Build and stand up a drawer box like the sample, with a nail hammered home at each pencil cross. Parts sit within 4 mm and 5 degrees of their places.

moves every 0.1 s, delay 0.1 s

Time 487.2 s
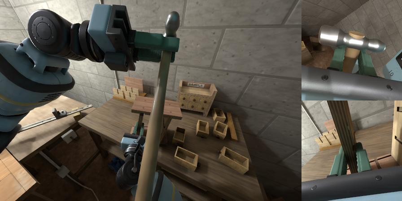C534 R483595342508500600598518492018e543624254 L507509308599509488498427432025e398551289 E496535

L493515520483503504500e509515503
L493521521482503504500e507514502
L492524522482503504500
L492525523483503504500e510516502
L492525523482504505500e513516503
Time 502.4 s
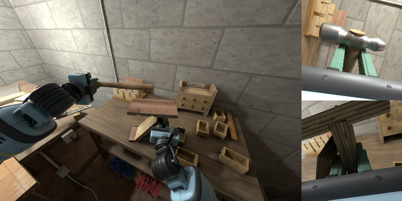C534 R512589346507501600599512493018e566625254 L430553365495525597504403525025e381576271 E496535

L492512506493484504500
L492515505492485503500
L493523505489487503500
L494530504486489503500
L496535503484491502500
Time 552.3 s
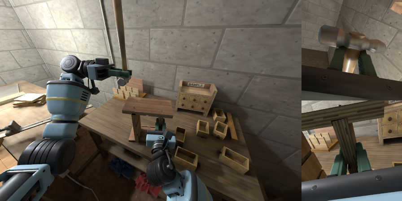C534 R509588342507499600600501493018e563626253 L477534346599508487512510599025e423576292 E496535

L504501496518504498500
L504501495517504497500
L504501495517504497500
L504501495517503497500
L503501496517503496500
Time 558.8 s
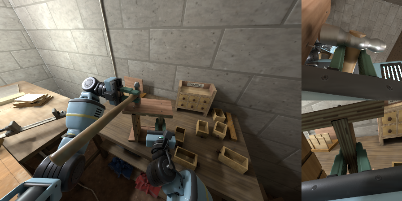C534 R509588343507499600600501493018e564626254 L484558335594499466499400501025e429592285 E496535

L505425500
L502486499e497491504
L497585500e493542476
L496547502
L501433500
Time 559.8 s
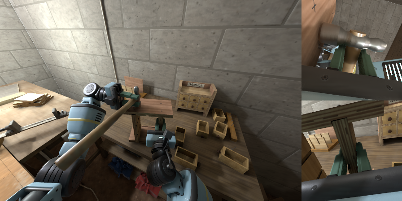C534 R509588343508499600600501492018e564626254 L485555335594501465502400502025e429590286 E496534

L503467500e498482510
L498571499500500500500e494535480
L495577501
L499487500
L504465502
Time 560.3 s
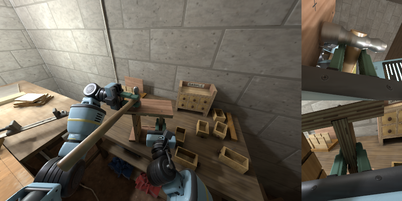C534 R509588343508499600600501492018e564626254 L485556335594501466502400502025e428590286 E496534

L502470500
L500491499
hold
L500498500
hold
L500492499500498500500
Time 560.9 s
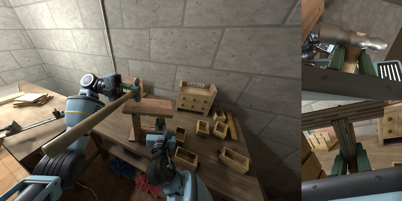C534 R509588342507499600600501493018e563626253 L485549335594502465503400502025e428587287 E496535

L500465500500491499500
L500458501500485499500
L498523501501489499500
L496598502
L498556501
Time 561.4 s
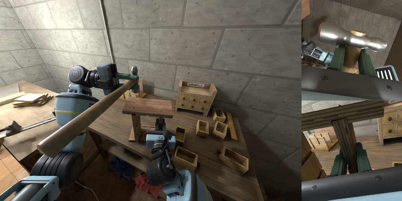C534 R508589343507499600600502493018e563626254 L485551335598502481502400501025e426597281 E496534

L502445499
L504429502
L500509499
L497592500
L497534500
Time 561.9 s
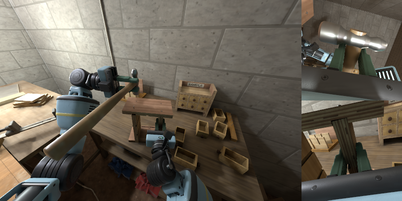C534 R508588343507499600600502493018e563626254 L485554335598502480502400502025e427598280 E496534

L503431501e497461525
L504439502e497466523
L500531499e498516489
L496590501
L497510500
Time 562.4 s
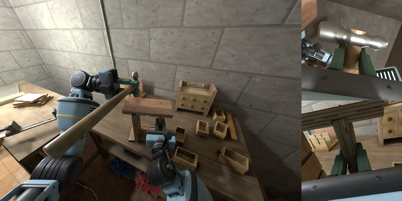C534 R508588342507498600600502493018e563626254 L485556335598501481502400502025e426598280 E496534

L503424501
L503452501
L499554499
L496584501
L499487500499500499500
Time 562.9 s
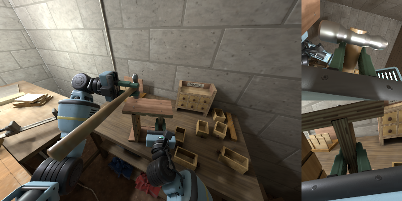C534 R508588342507498600600502493018e563626254 L484558335598499480500400502025e427598280 E496534

L505422501
L502468500
L498573499
L496576501
L499487500
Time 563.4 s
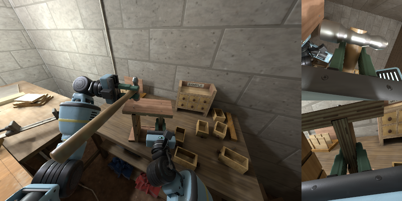C534 R509588343507499600600501493018e563626254 L484558335598497480497400501026e427599280 E496535

L504464502
L502470501
L500491499
hold
hold
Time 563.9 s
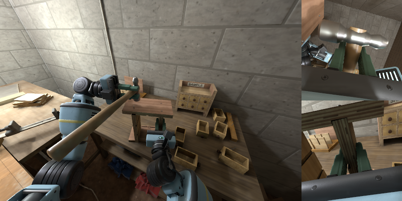C534 R509588342507498600600501493018e564626253 L485549335598501480501400502025e427593284 E496535

hold
L504469498499500502500
L506453496498500503500
L501513496499500503500e494506495
L494596501
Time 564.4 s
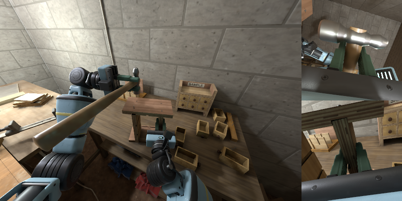C534 R508588342507499600600501493018e563626253 L486538334598504480504400503025e426589286 E496535

L493564502
L502454499
L508425501
L502494499
L493589501
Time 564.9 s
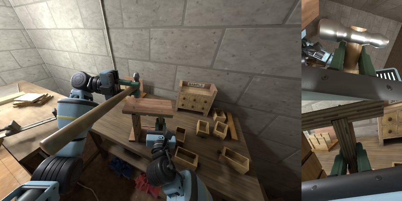C534 R508588342507499600600502493018e563626253 L486540334598504480504400503025e426590285 E496535

L494552501
L503444500
L508428503
L501507499
L493591500
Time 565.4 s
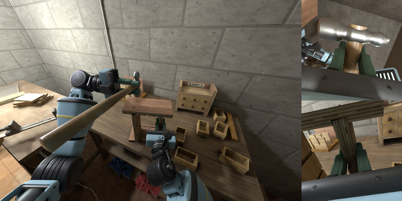C534 R508588342507499600600502493018e563626253 L486541334598504480505400503025e426591284 E496535

L495535500
L505431501
L507438503
L499530499
L492591500
